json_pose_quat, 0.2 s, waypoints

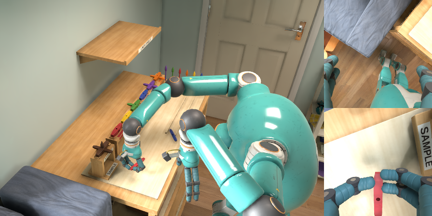R 522 58 46, 0 1 -100, 87 -49 -1, 8, tips 0 -13 129, 12 11 130, -12 12 130. L 301 300 292, 0 0 -100, 34 -94 0, 126, tips 0 75 145, 12 -74 147, -12 -74 147. Base. Camera 334 991 1063, 6 -81 -59, -99 -11 4
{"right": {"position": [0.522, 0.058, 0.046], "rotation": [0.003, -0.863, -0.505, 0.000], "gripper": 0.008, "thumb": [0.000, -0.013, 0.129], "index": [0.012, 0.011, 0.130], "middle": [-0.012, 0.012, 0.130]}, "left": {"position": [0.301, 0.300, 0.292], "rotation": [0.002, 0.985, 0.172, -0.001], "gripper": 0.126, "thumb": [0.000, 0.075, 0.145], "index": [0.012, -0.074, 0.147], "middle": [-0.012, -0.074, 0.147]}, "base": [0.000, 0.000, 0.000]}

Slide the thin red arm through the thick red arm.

{"right": {"position": [0.505, 0.053, 0.061], "rotation": [0.006, -0.944, -0.331, 0.002], "gripper": 0.000, "thumb": [0.000, -0.003, 0.122], "index": [0.012, 0.003, 0.126], "middle": [-0.012, 0.002, 0.125]}}
